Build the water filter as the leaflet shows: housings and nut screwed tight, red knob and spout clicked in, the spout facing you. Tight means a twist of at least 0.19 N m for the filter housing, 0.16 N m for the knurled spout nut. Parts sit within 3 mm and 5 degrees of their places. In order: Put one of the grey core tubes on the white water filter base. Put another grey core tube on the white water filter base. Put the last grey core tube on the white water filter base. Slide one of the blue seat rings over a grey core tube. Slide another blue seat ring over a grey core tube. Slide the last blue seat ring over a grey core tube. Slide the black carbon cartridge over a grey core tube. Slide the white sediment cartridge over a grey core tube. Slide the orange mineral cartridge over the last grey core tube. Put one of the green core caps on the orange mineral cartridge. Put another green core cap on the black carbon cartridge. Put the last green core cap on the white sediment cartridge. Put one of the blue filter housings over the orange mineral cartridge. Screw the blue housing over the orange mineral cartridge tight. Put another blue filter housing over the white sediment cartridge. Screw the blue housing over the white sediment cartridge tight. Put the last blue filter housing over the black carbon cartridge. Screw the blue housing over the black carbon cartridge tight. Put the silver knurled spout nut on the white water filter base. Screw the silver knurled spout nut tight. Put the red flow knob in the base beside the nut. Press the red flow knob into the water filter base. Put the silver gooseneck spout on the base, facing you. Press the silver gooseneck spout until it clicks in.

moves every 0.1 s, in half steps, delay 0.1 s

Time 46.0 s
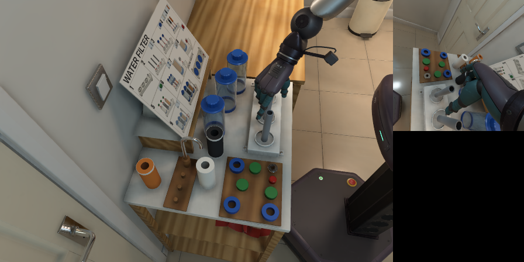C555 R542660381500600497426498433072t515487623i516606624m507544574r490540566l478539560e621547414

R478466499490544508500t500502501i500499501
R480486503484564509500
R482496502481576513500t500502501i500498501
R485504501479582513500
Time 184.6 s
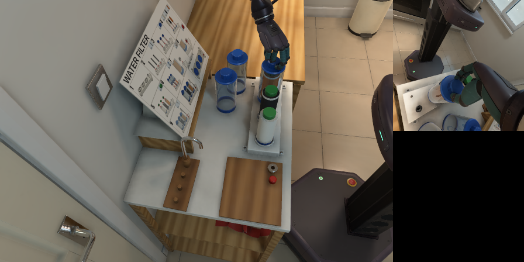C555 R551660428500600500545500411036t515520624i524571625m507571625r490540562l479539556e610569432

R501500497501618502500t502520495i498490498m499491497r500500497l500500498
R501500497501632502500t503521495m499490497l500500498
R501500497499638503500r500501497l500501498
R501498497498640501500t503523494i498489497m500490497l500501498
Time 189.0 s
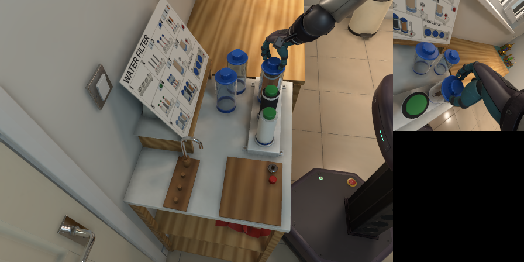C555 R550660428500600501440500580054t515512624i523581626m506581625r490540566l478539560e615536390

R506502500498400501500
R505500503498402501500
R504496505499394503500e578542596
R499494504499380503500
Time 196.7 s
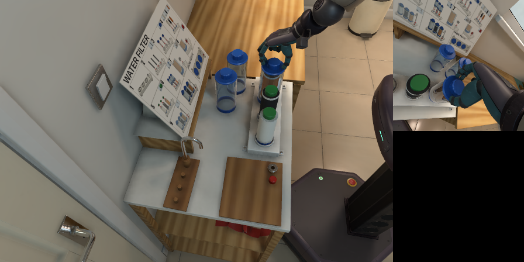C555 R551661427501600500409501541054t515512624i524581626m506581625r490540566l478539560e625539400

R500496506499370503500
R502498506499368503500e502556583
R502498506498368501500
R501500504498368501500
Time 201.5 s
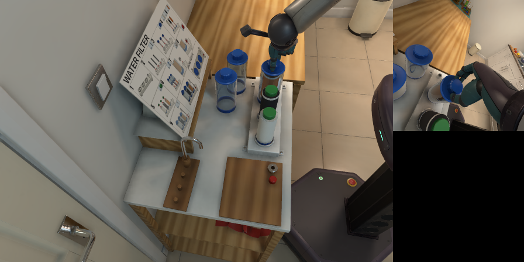C555 R551662428500600500534500594039t515518624i524573626m506572625r490543556l478541551e601542395

R501500497500474500500t500494500i499511499m500511500r500498506l500499503
R502500499500448500500t500498500i500506499m500507500r500499504l501498506
R503498501500424500500m500501500l501499504
R503498501500400500500i501498500r500500502l500500503
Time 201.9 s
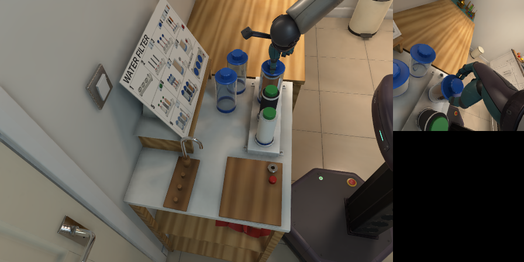C555 R551662428500600500523500597058t515511624i523584625m506583625r490541561l478540554e603541394

R500498500500386500500l500500502e565474485
R502498499500380500500m500499500r500500502
R502498499500382500500r500500502
R503498497500388500500r500500502l501500501
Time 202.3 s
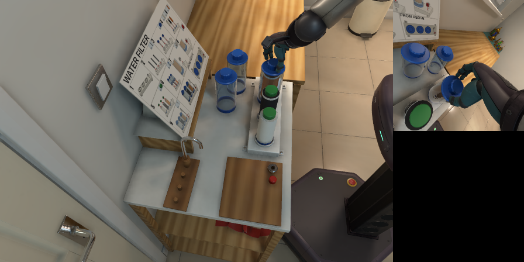C555 R550662428500600500461500592055t515512624i524582625m506582625r490541563l478540558e612537392

R505500496500394500500r500500502
R505500496498396501500
R504500501498390501500r500499501l500499501
R503496503498384501500t500505500i500495500m500495500r500499501e581548599
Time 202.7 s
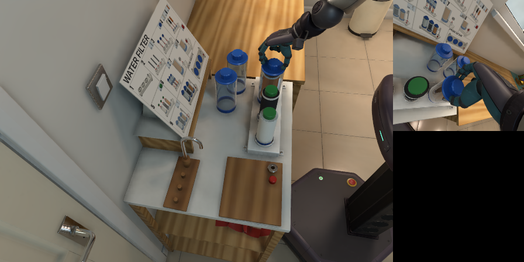C555 R551662427501600501414500550055t515512624i524582625m506581625r490541565l479540559e623538398

R501496504499390503500
R501496504499404503500i500495500m500495500
R501498502499430503500t500504500i500495500m500495500
R501500502500454500500t500504500i500495500m500495500
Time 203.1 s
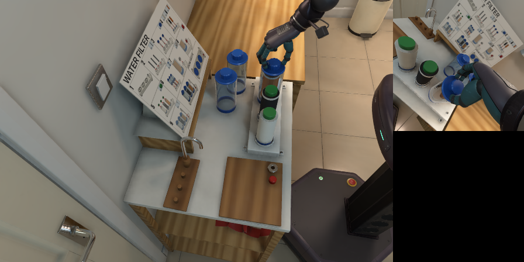C555 R551662428500600500401501488046t515516625i524577625m506577625r490540566l478539560e634546413

R500500500500476500500t499504500i500495500m500495500
Rt499504500i500495500m500499500
Rt499500500i499500500m500499500
Rt500510498i499496499m500495498r500500499l501501499
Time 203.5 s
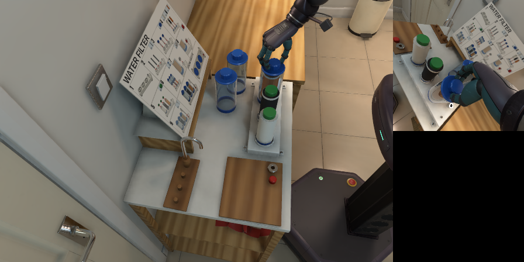C555 R551662428500600500405500467038t515519625i524572625m506573626r490540566l478539560e634549417

Rt501519495i499492498m500490496r500500497l501500497
Rt502523494i499489498m500489496
R501498497500508500500t503530491i498485497m500485495r500500497l501500497
R501498497500518500500t503530490i498485496m500485495r500500497l501501497
R501498497500534500500t503532490i498483496m500483495
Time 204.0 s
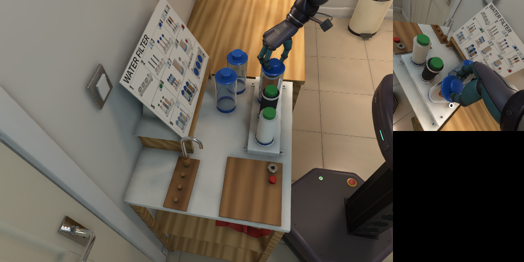C555 R551662428500600500405500468035t515522624i524571625m506572625r490540563l479539557e634549417

R501498497500548500500r500500497l500500498
R501498497501556502500r500501497l500500498
R501498497501558502500
R501498497500558500500t505535487i497484495m499482493r500501498l500501498
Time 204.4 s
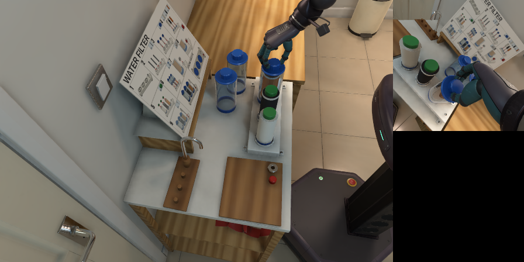C555 R551662428500600500400500492034t514521624i524570625m507571625r490540559l479540554e634545413

R501498497500558500500t506539485i497481494m499480492r500501498
R502498499500560500500t506543482i497479493m499478491
R502498499502560499500t506544480i497478492m499477490r500501499l500501499
R501498497502560499500r500501499
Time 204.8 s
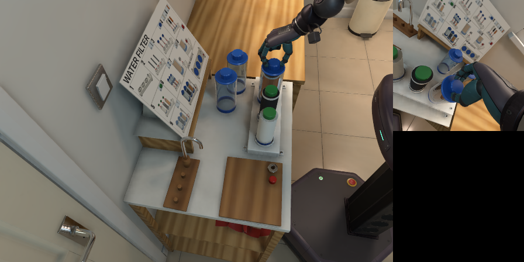C555 R551662428500600500404500526034t515522624i524570625m506571625r490541557l479541552e630541406

R502498499502560499500l500501499
R502498499500560500500e444482440
R503498501500560500500t510544481i497478493r499501499
R504498501500560500500
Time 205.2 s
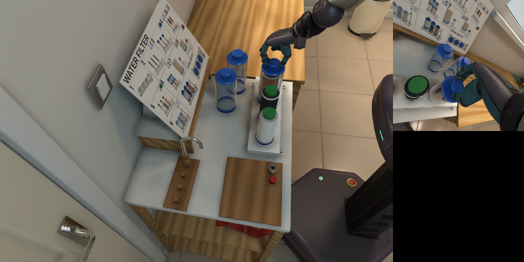C555 R550662428500600500418500558033t511522624i524569625m505571625r490542556l478542551e621537396

R504498501502556499500
R504498501500546500500t514544480
R504498501500534500500
R503498501500498500500
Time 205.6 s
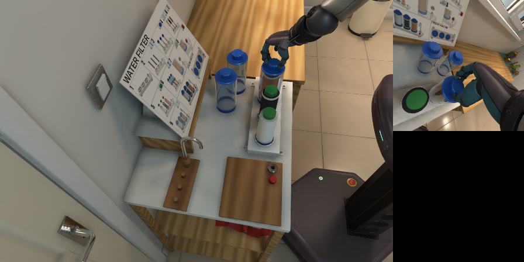C555 R550662428500600500440500580033t508523624i526569625m506572625r490543556l478542551e614536390

Rt519544480m499475489
R504498501
hold
Rt518545479i495479492
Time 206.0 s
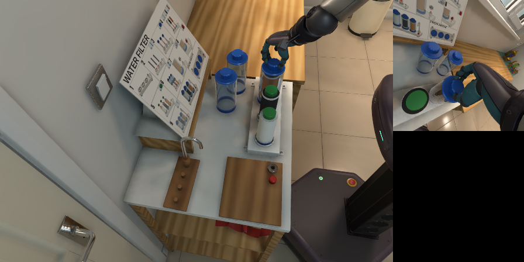C555 R550662428500600500439499579033t509522624i526569625m506572625r490543556l478542551e614536390

Rt516539485i495481494m499479492
R502498499500502500500t507517496i498492498m499491497
R502498499500500500500t500499500i500501500m500501500
Rt500497500i501503500m500503500
Rt501496500i500505500m500504500
R504500499t503487500i500513500m500513500r500499504l500499503
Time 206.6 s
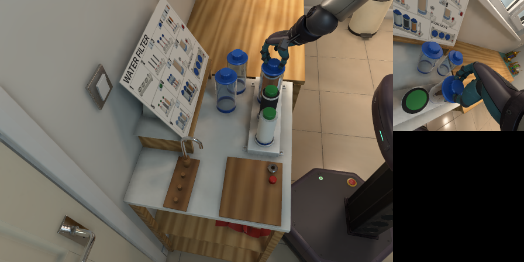C555 R550662428500600500438500579038t508520624i526571625m507574626r490543556l478542551e614536390

Rt505490500i498511500m500510500r500499503
Rt504495500i498506500m500504500r500498507l501498506
R502498499t503501500r500499504l501499503
R499480503l500500503
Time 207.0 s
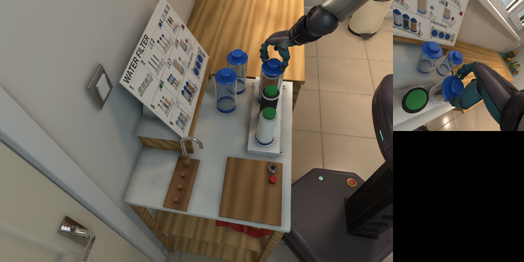C555 R550662428500600500439500579059t513510624i525582625m507584626r490541559l478540554e614536390

R494456508i499500500r500500502l500500502
R470446529500490500500
R442454553500476500500t501499501i500501500m500501500r500500502
R414476577500466500500r500500502l501500501
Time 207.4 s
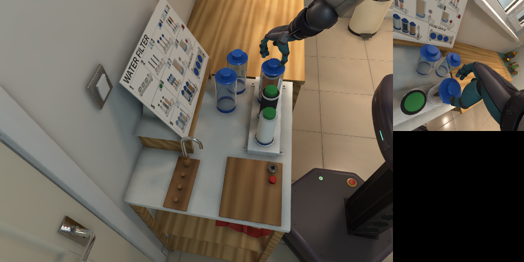C555 R549656429500600500438500579055t514512624i524582625m507582626r490541563l478540558e616535385

R402496592500462500500t501499500i500502500l501500501
R402508592500462500500i500501500
R407512588499462503500r500499501l500499501
R430518568501470502500
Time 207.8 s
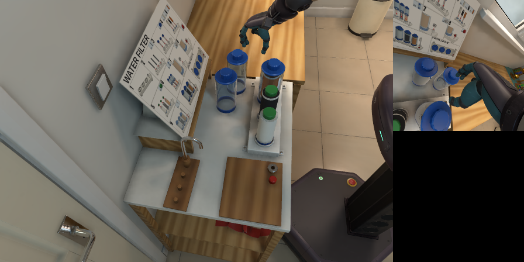C555 R533654443501600500423500564058t515511624i524583625m507583626r490541565l479540559e615542403

R454526545501480502500
R477526520
hold
R498506501
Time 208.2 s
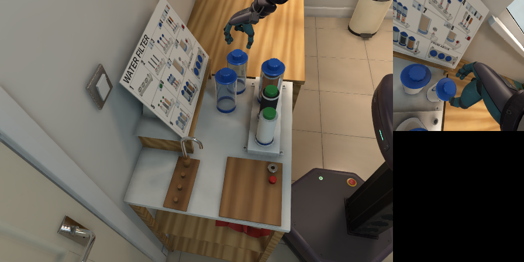C555 R523658453500600500415500553058t515510624i524583625m507583626r490540566l478539560e616553420

hold
hold
hold
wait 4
R501520497500498500500t500501500m500499500
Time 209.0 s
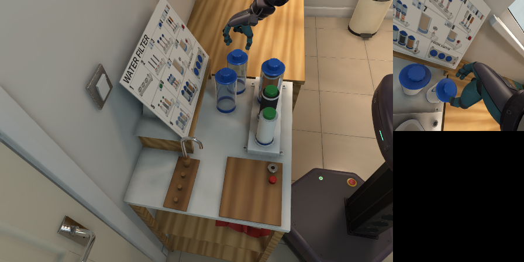C555 R522659453500600500415500553058t515510624i524583625m507583626r490540566l478539560e615554420

R501540496
R501554496t500508500i500496500m500496499r500500499l501500499
R501550496t500505500i500495500m500495500r500501500l501500500
R503534497t500505500i500495500m500495500
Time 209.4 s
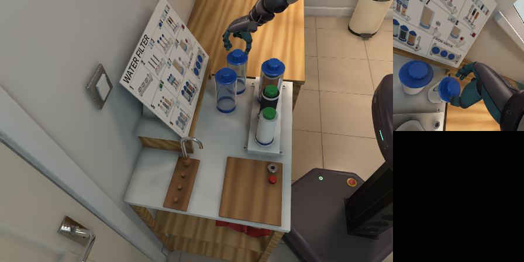C555 R522666453500600500415500552052t515514624i524581625m507580625r490540565l479539559e611555421

R504516499500502500500t500504500i500495500m500495500r500500501
R504504499500500500500i500495500m500495500
R502498499500498500500t500503500i500495500m500495500
R502498499t500503500i500495500m500495500
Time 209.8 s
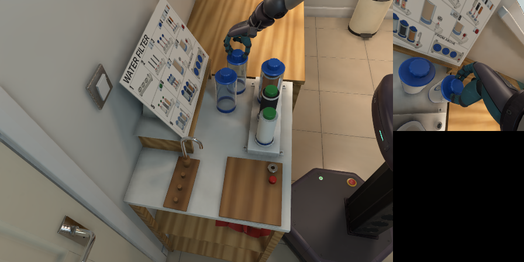C555 R522669452500600500415500552041t515519624i524575625m506575625r490540566l479539560e608556420

R502498499500500500500t500504500i500495500m500501500
Rt500499500i500495500
Rt501514497i499493498m500492497r500500499l500501499
Rt502527493i498487497m499485496r500500497l500500497
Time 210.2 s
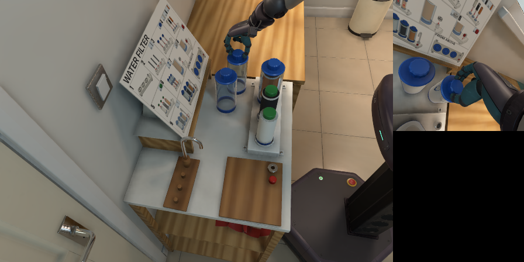C555 R522669453500600500414500552039t515519624i524572626m507574625r490540566l479539560e608556421

Rt502521495i499491498m499489497l501500497
R501498497t502523494i499490497m500490497r500500497l501500497
R501494497t502529491i498486496m500487495r500500497l501501497
R501474497
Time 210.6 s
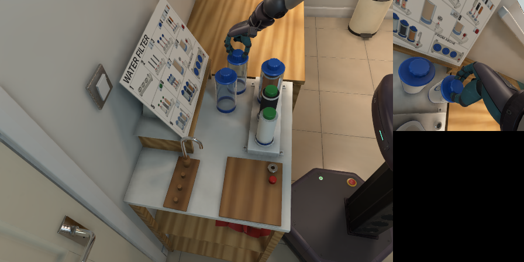C555 R523669453500600500414500552035t516521624i524571625m506571625r490540563l479539556e608556421

R502444499t502530491i498485496m500485495r500500497l500500498
R502408499r500501497l500500498e558478498
R502378499e566472491
R501362497t503534488i498483495m499483494r500501497l500501498e566470482
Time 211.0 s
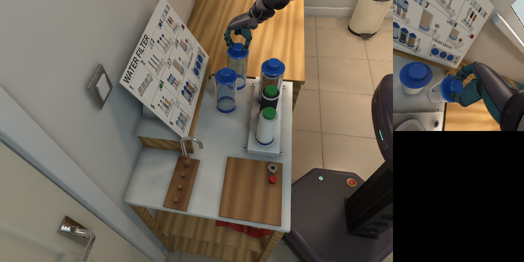C555 R522660453500600500415500552035t515521624i524571625m507571625r490540559l479540553e614555421

R501356497t503537486i497481494m499481493
R503356497t504541484i497479494m499479492r500501498
R501356496l500501499
R494358487r500501499e537486486
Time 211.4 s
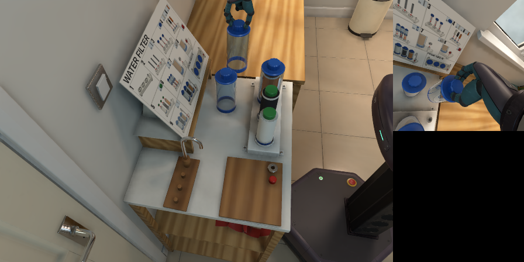C555 R522635453500600500415500552034t515522624i524571625m506571625r490541557l478541552e625550418

R483366474r499501499l500501499
R463388447500496500500
R446418421500492500500
R431454394500488500500
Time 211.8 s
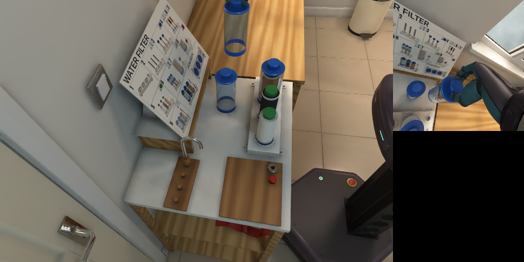C555 R519614447500600500414500551034t515521624i524570625m506570625r490542556l478542551e629547414

R431480382500486500500
R455500372500480500500e470486474
R488506367500474500500e498484473
R531508370498466501500e536492494
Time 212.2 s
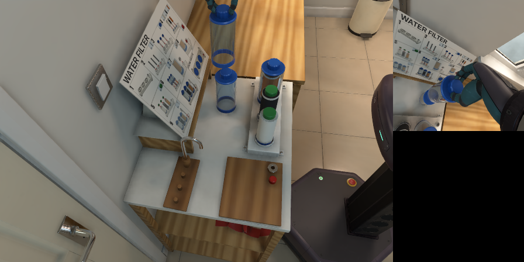C555 R508611427500600500410500543034t515521624i524570625m506570625r490542556l478542551e622545411

R563508378498458501500e567510524
R585508388498456501500e585526546
R596508395500456500500e588536551
R598508396500458500500e584546556
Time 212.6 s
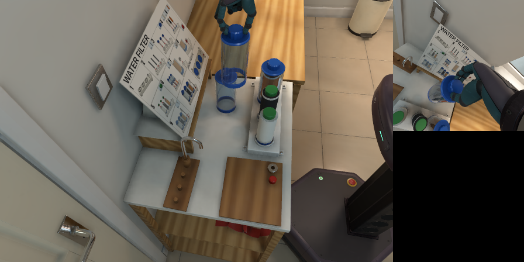C555 R518613406500600500402500520034t515521624i524570625m506570625r490542556l478542551e631545412

R599506398500458500500e575558561
R596506401498458501500e560574573
R589508412498460501500e544584576
R566522434498470501500e522576566
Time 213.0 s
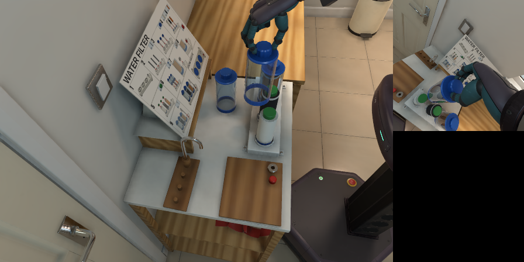C555 R534614389500600500400500496034t515521624i524570625m506570625r490542556l478542551e644553421

R543538458e506552544
R520562479e497526524
R509580491e491510509
R503594497e486502503
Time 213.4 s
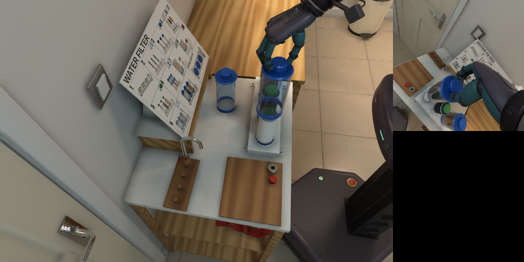C555 R541622382500600500401500486034t515521624i524570625m506570625r490542556l478542551e647563430

R502598499e479496501
R502600499500498500500e474492498
R503598497
R503596497
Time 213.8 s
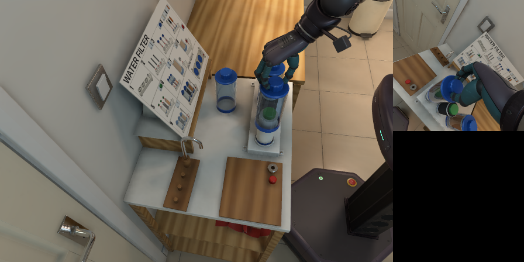C555 R541639382500600500401500485034t515521624i524570625m506570625r490542556l478542551e643563431

R502590499e453478486
R502576499e454478483
R502558499
R502534499
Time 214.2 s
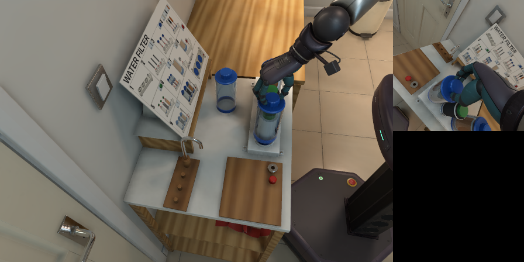C555 R541654382500600500401500485034t515521624i524570625m506570625r490542556l478542551e636560429

hold
R502502499
hold
hold
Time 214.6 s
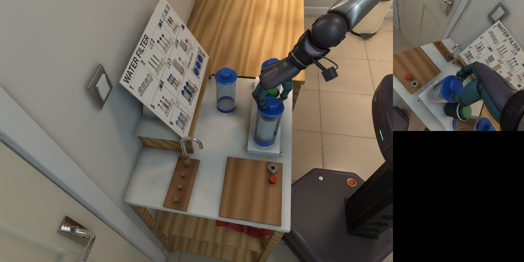C555 R541657382500600500401500485034t515521624i524570625m506570625r490542556l478542551e633560429

hold
hold
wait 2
R502502499
R502506499502502499500
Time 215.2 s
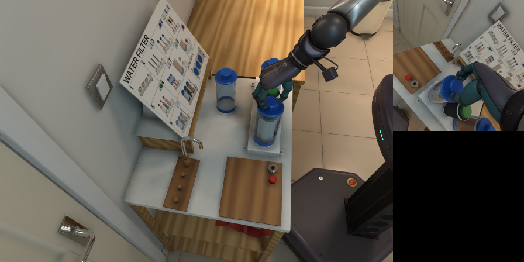C555 R541657382500600500401500485034t515521624i524570625m506570625r490542556l478542551e633560429

R502510499
R500510500
R502510499
hold
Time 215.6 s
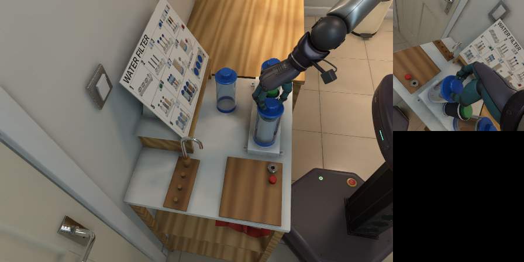C555 R541659382500600500401500486034t515521624i524570625m506570625r490542556l478542551e631560429

R504504499
hold
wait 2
R504502501500514500500t504539485i497480494m500482493r500501500
R504502501500530500500t503535487i497482495m500483494
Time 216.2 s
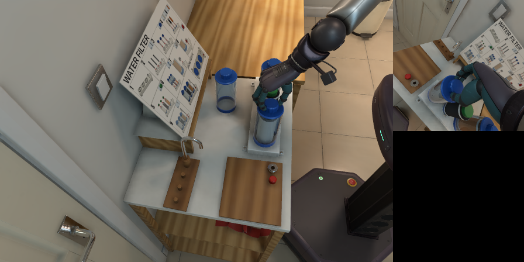C555 R541659382500600500401500486034t515521624i524570625m506570625r490542556l478542551e631560429

R504504499500558500500t503533489i497483495m500484495e466496494
R504502499500582500500t503530490i497484495m499485495
R502502499500604500500t503529491i497484496e409492480
R502502499501618502500t503528491i498485496m500486495
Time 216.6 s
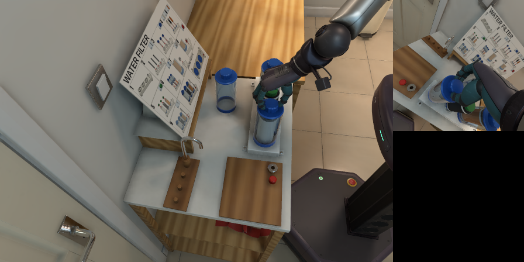C555 R542660382501600500401501513034t515522624i524571625m507571625r490543556l478542551e626559427

R503502501501626502500t503527492
R503502501503628501500e364494440
R502502499502628499500t503526493
R504500499501630497500
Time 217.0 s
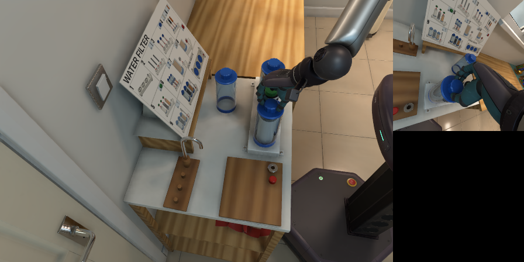C555 R541660382499600499433500574035t515521624i524570625m507571625r490543556l478542551e607556420

R504500499499630498500i497487496m499487496e397526456
R504500499502630499500
R504500499502628499500
R504500499502628499500
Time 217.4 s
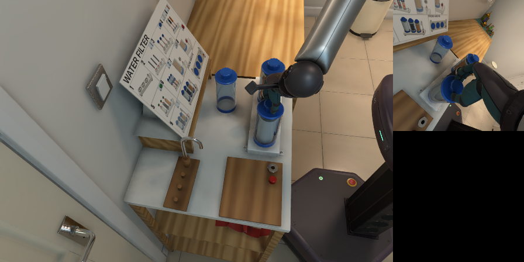C555 R541660382500600499502501600035t514521624i524570625m506571625r490543556l478542551e589559412

R504500499500628500500e457536497
R504500499500628500500
R504500499499628498500
R504500499499624498500
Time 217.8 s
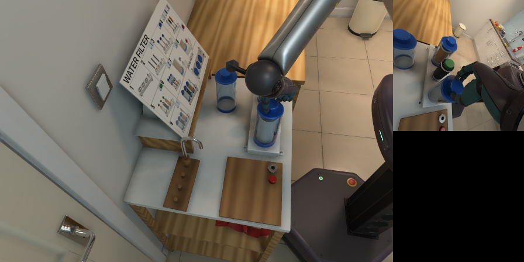C555 R542660382499600500570500571035t515521624i523571625m506571625r490543556l478542551e581565410

R502500499500614500500
R502500499500598500500t501520495i499489498m500490497
R502500499500574500500t500507499i500497499m500497499
R502500499500550500500t500499500i500501500m500501500
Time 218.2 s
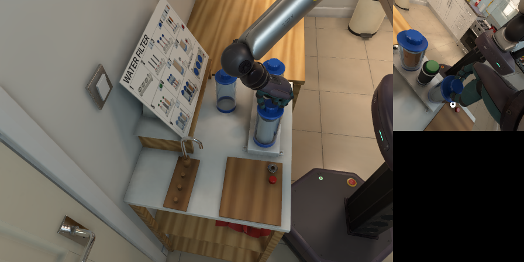C555 R542660382500600501599500510035t516521624i524571625m506571625r490543556l478542551e581567413

Rt500497500i499503500m500503500
R502500499498506501500t500495500i499505500m500505500
R502500499498488501500t500491500i499511500m500510500r500498503l500498504
R502500499500472500500t500493500i500509500m500508500r500497504l500499503
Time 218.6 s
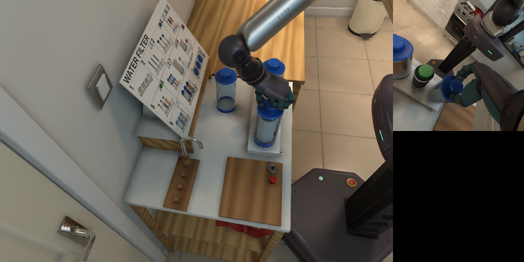C555 R542660382500600500599500489041t515518624i523574625m506574625r490543556l478542551e583567415

R502500499500448500500t500496500i500504500r500499505l501498506
R502500499500426500500m500501500r500499503e484502484
R502498499500402500500t500501500l500500503
R504498499501386502500r500500502l500500502
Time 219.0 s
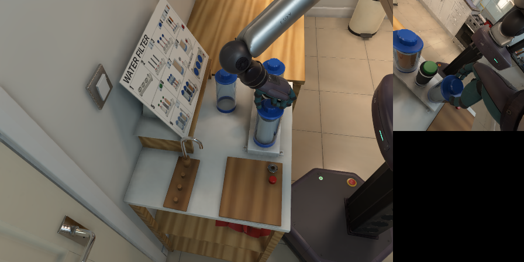C555 R542660382500600500599500514056t515511624i523582625m506582625r490541561l478539556e581567413

R502498499501378502500i501500500r500500502
R502498499500376500500l501499502e511478490
R503498501502376499500r500500502l501500501
R503498501502374499500r500500502l501500501
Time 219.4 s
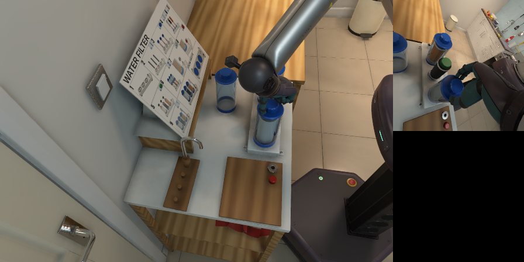C555 R542660382500600500567501574054t515512624i524581625m506582625r490540563l478539558e581565410

R503498501501374502500r500500502e551472515
R502498499500374500500
R502498499500376500500
R502500499500374500500e594478542
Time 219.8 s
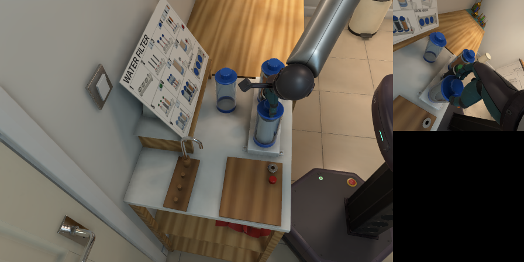C555 R541660382500600500499500600054t515512624i524581625m506582625r490540565l479539559e589560412

R504500499500374500500
R504500501500374500500e623498560
R504498501501376502500
R503498501499378503500t500505500i500495500m500495500e634522561
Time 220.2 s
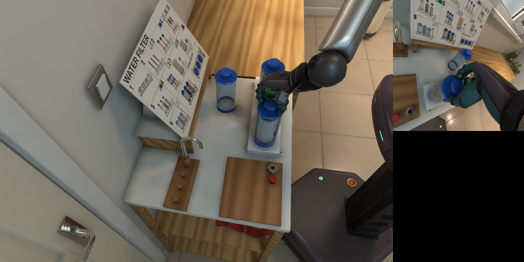C555 R542660382501600500431500573054t515512624i524581625m506582625r490540566l479539559e606557420

R503498501499388503500
R501498502498402501500t500505500i500495500m500495500e592518530
R501498502499426503500t500504500i500495500m500495500
R498496501499450503500t500504500i500495500m500495500
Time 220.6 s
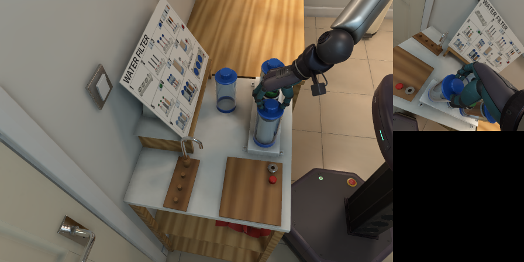C555 R542660382501600501401501513045t515517624i524577625m506577625r490540566l479539559e626559428

R498498501499474503500t500504500i500495500m500495500
R500498500t500504500i500495500m500501500
Rt499500500i500499500m500499500
Rt500510498i499496499m500495498r500500499l500500499
